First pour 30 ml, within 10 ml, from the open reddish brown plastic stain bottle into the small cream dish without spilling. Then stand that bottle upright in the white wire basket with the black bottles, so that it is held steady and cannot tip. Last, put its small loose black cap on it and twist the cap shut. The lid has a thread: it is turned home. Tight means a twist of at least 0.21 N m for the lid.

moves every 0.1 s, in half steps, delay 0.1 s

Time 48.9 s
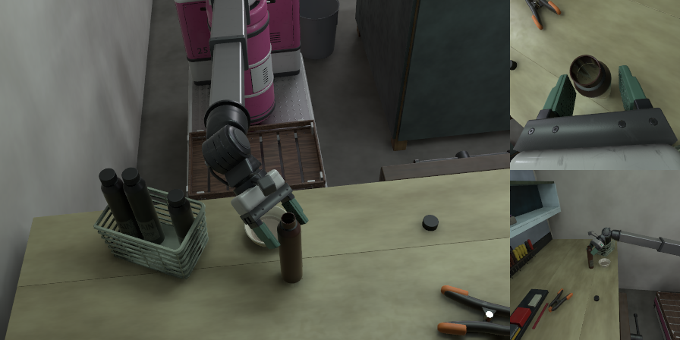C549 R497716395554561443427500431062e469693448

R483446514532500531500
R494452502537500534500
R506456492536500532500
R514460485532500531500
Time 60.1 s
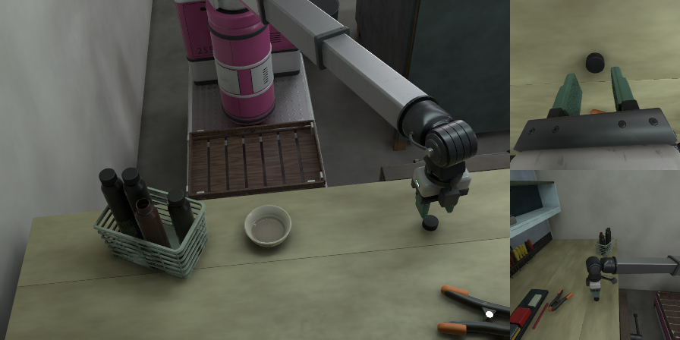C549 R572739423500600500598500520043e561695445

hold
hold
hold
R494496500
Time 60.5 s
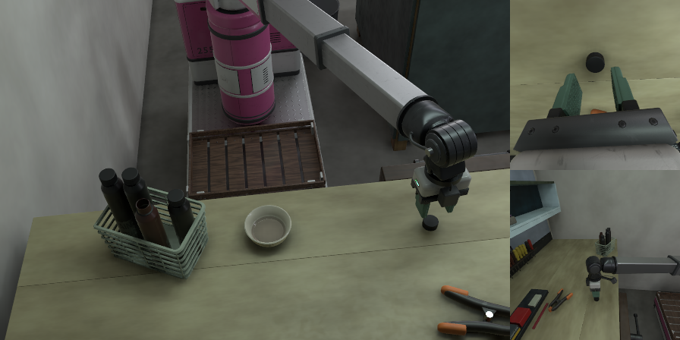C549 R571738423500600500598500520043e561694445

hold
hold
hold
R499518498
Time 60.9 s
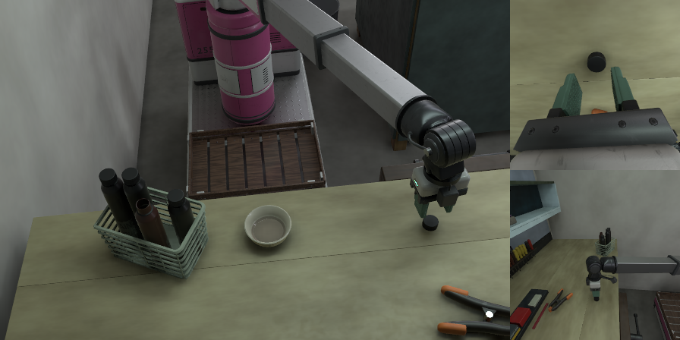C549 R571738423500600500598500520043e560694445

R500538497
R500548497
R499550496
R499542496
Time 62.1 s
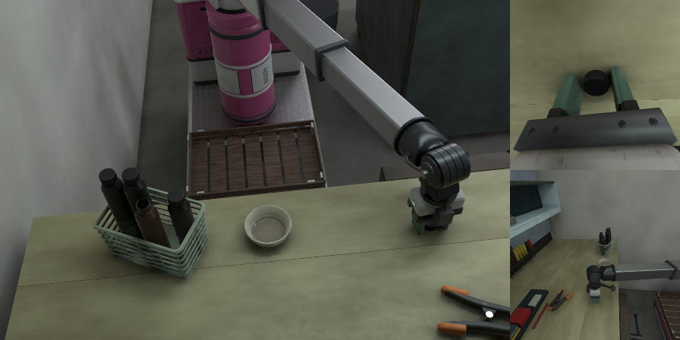C549 R571753422500600500598500520043e561707444

hold
R500498500
hold
hold
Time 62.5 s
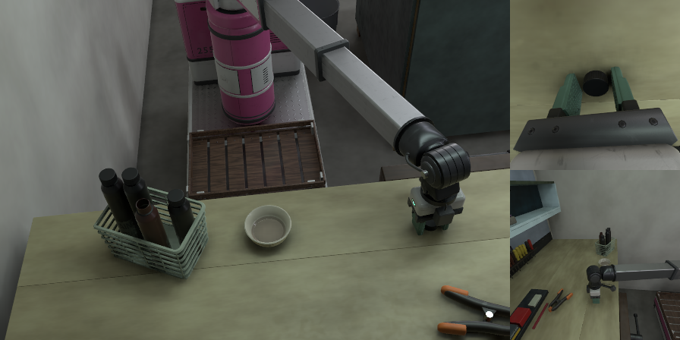C549 R571753422500600500598500520043e561707444

hold
R498498501500500500460
R498498501500500500460
R498498501500500500464
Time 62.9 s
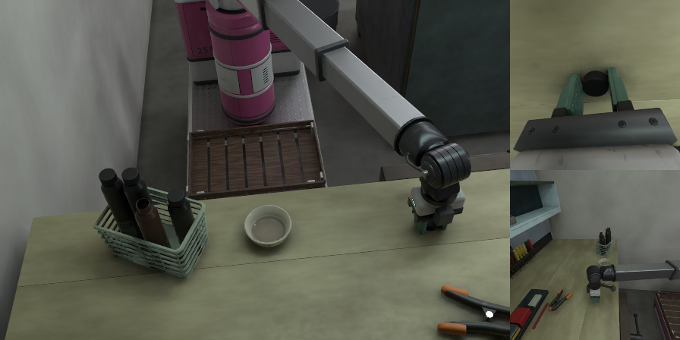C549 R571753422500600500598500520036e561708445

hold
R499496498
hold
hold
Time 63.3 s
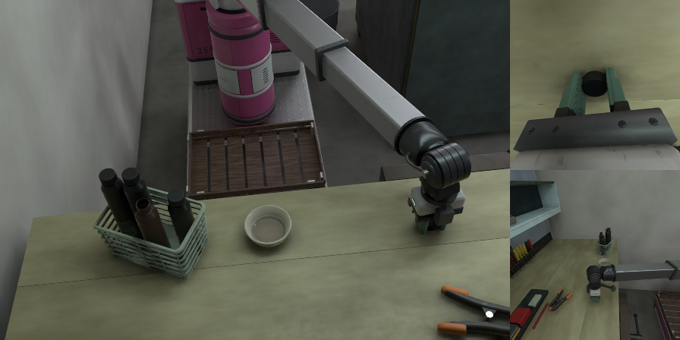C549 R572752422500600500598500520030e561707445

hold
R493478498496500498500
R485454497492500497500
R466434495486502493500
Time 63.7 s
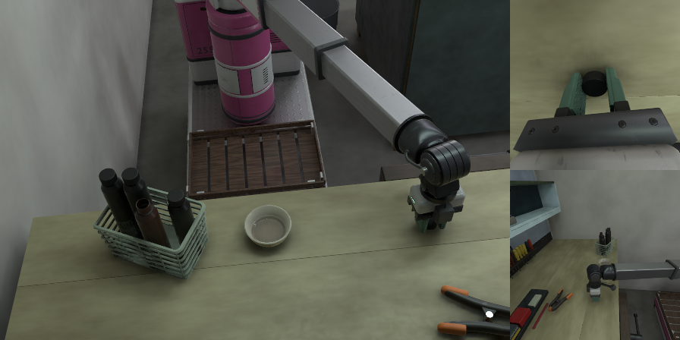C549 R571750422500600498598500520030e560706445

R448422492481504493500
R426420488478506493500
R407426485477508491500
R392436485477510491500
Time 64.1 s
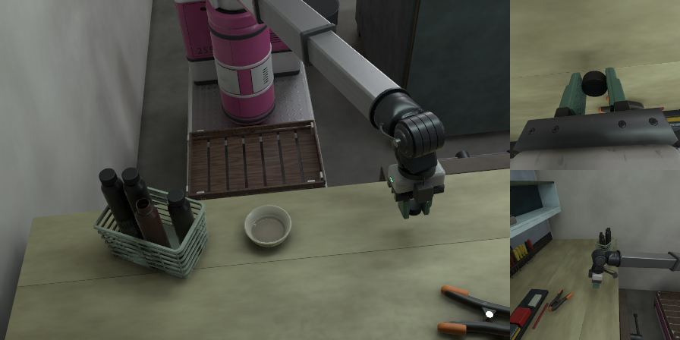C549 R558734419505599484599497517030e548693450

R389444485476512494500
R385446483476512494500
R385450483476512494500
R385450483478512493500
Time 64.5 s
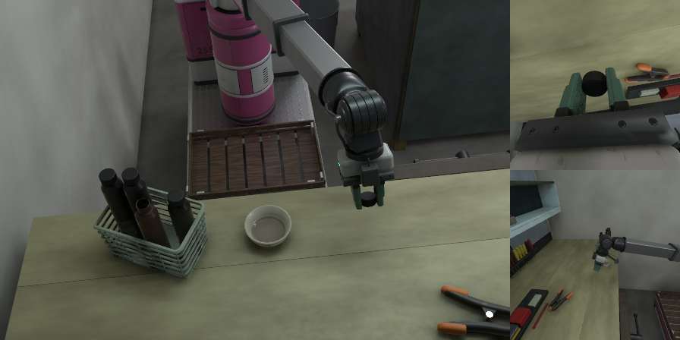C549 R533722416509594466599494509030e525683455

R383450485479512494500
R383452485483512496500
R383454485486512496500
R382456486490514498500
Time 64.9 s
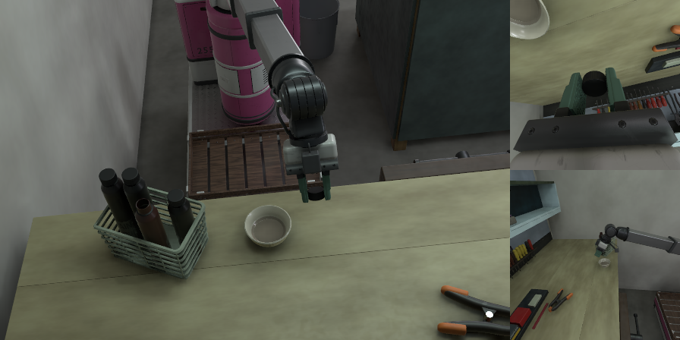C549 R508711413509588452600491501030e501677459

R380458487496514498500
R380460487500512500500
R380462487503512500500
R379464489506512500500
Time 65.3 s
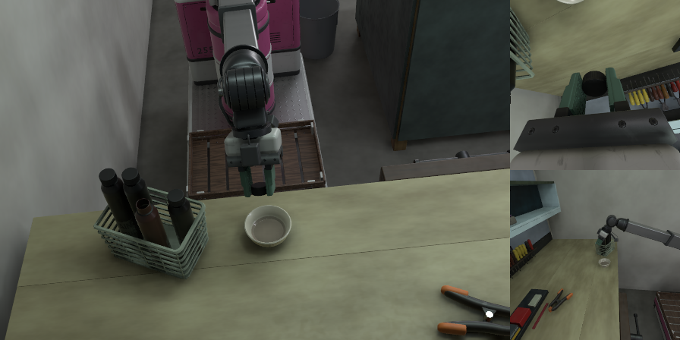C549 R482702410505586449599489492030e479669459

R379464489508512501500
R382464489507512502500
R382466489508514503500
R387478492513516515500
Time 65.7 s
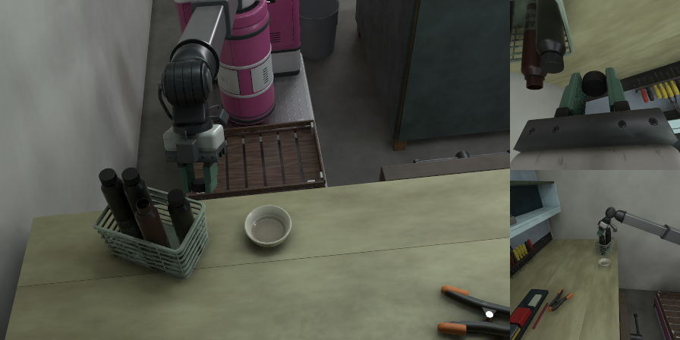C549 R455695407500589454598490483030e457661454

R397490494518516527500
R422500496519516531500
R446506499518514530500
R467508499515510524500
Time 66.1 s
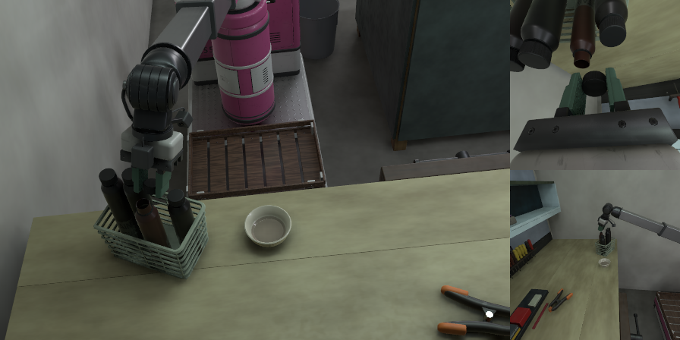C549 R435693406479592466595511471030e446657447

R479506500510506518500
R489502499
hold
hold
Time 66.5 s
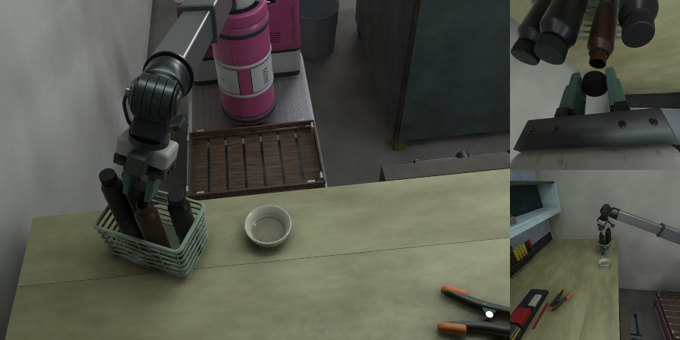C549 R431695406469591473592523468030e447659443

hold
hold
hold
R503500500
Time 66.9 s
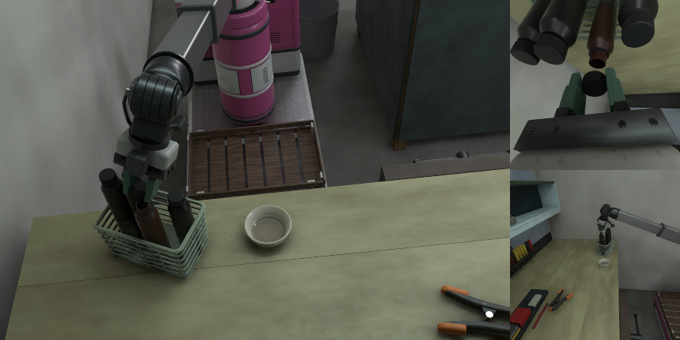C549 R431695406469591473592522469030e447659443

hold
hold
hold
R499512498
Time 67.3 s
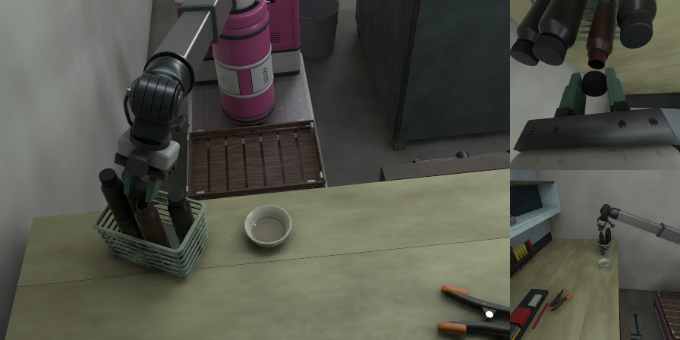C549 R432695406469591473592522469030e447659443

R497524497
R499526498
R500522500
R500514500
